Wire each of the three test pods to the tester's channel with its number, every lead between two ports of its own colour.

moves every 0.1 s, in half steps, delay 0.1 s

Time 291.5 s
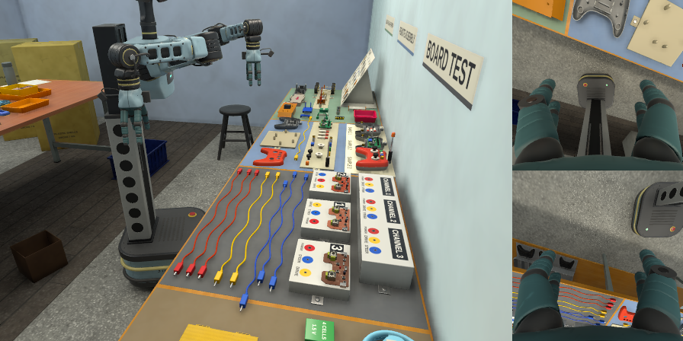C526 R410588509500600500491500600112t519434631i519566631m481566631r481434631e459534568 L498580662500600500509500400112t519566631i519434631m481434631r481566631e456538725

R499498501 L497498503
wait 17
Rt500501500i500499500m500499500r500501500 Lt500499500i500501500m500501500r500499500
Rt500505500i500495500m500495500r500505500 Lt500495500i500505500m500505500r500495500
hold
Rt500505500i500496500m500496500r500504500 Lt500495500i500505500m500505500r500495500
Rt500504500i500496500m500496500r500504500 Lt500495500i500505500m500505500r500495500
Rt500504500i500496500m500496500r500504500 Lt500495500i500505500m500505500r500495500
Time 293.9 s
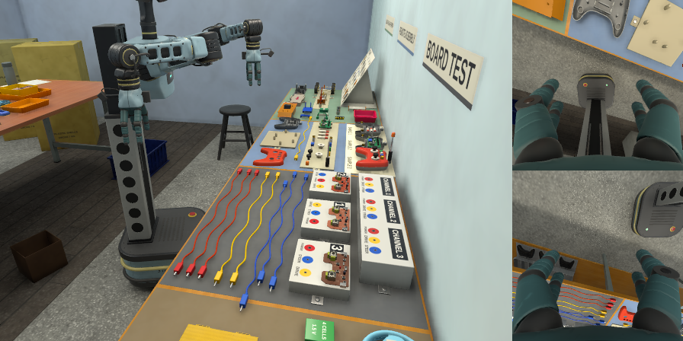C526 R410588509500600500491500600104t519441631i519560631m481560631r481440631e459534568 L498580662500600500509500400103t519559631i519440631m481440631r481560631e456538725

Rt500504500i500496500m500496500r500504500 Lt500495500i500504500m500504500r500495500
Rt500504500i500496500m500496500r500504500 Lt500496500i500504500m500504500r500496500
Rt500504500i500496500m500496500r500504500 Lt500496500i500504500m500504500r500496500
Rt500504500i500496500m500496500r500504500 Lt500496500i500504500m500504500r500496500
Rt500504500i500496500m500496500r500504500 Lt500496500i500504500m500504500r500496500
Rt500504500i500496500m500496500r500504500 Lt500495500i500504500m500504500r500496500
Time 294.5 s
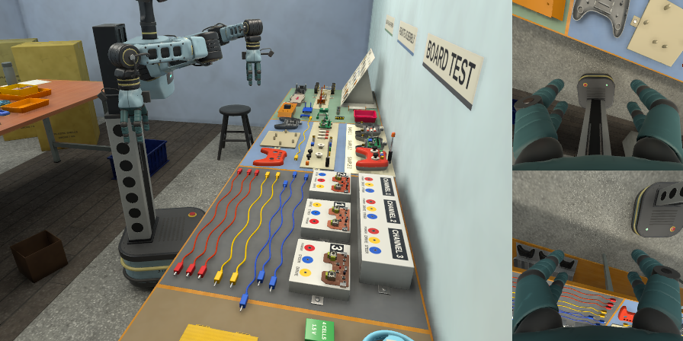C526 R410588509500600500491500600090t519447631i519554632m481554632r481446632e459534568 L498580662500600500509500400089t519552631i519447631m481447631r481553631e456538725

Rt500504500i500496500m500496500r500504500 Lt500495500i500504500m500504500r500496500
Rt500504500i500496500m500496500r500504500 Lt500495500i500504500m500504500r500496500
Rt500504500i500496500m500496500r500504500 Lt500495499i500504500m500504500r500496500
Rt500504500i500496500m500496500r500504500 Lt500495497i500504500m500504500r500496500
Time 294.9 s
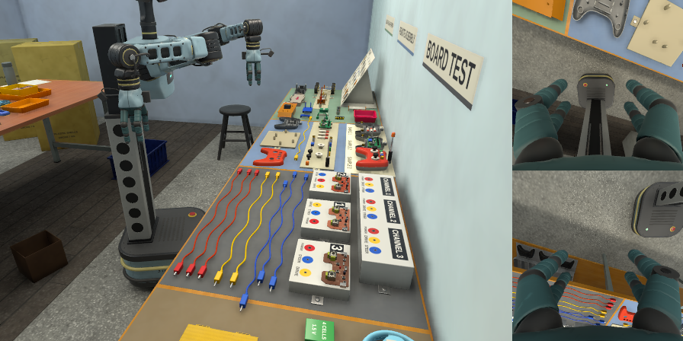C526 R410588509500600500491500600080t519453631i519549631m481549631r481451631e459534568 L498580662500600500509500400077t519545631i519452631m481452631r481548631e456538725

Rt500504498i500496500m500496500r500504500 Lt500495493i500504500m500504500r500496499
Rt500504495i500496499m500496499r500504499 Lt500495491i500504498m500504498r500495497
Rt500505491i500496497m500496497r500504497 Lt500495491i500504496m500504496r500495495
Rt500505491i500496495m500496495r500504495 Lt500495492i500505492m500505492r500494491
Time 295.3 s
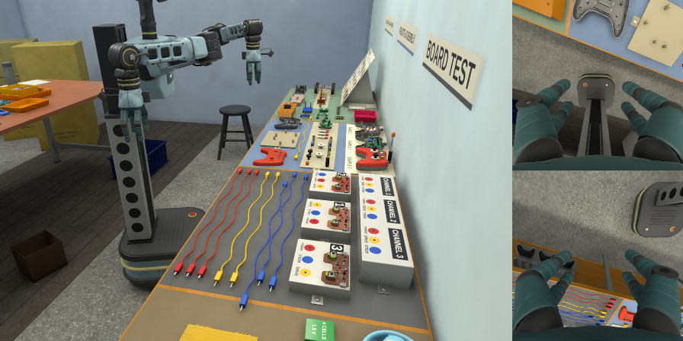C526 R410588509500600500491500600070t519458627i519544631m481544631r481456631e459534568 L498580662500600500509500400066t519538622i519456630m481456630r481543629e456538725

Rt500505492i500495491m500495491r500505491 Lt500494494i500505491m500505491r500495491
Rt500506493i500495491m500495491r500505491 Lt500493494i500505491m500505491r500495492
Rt500507494i500495492m500495492r500505492 Lt500493495i500506493m500506493r500494493
Rt500507494i500494493m500494493r500506493 Lt500495496i500507494m500507494r500494494
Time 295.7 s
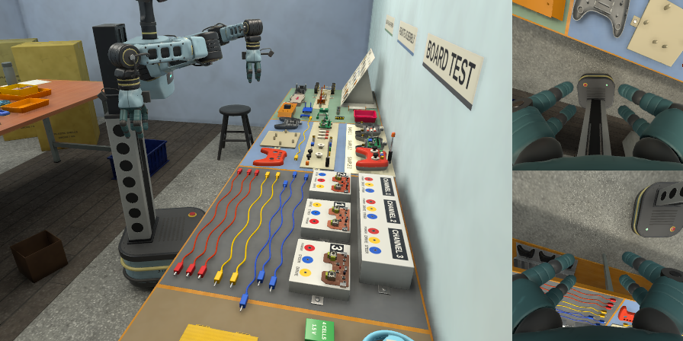C526 R410588509500600500491500600056t519466617i519538621m481538621r481462621e459534568 L498580662500600500509500400051t519530614i519463620m481463620r481536619e456538725

Rt500506495i500494494m500494494r500506494 Lt500496496i500507494m500507494r500493494
Rt500505496i500493494m500493494r500507494 Li500507494m500507494r500494494
Rt500503497i500494495m500494495r500506495 Lt500498497i500505495m500505495r500495495
Rt500503497i500495495m500495495r500505495 Lt500497498i500504496m500504496
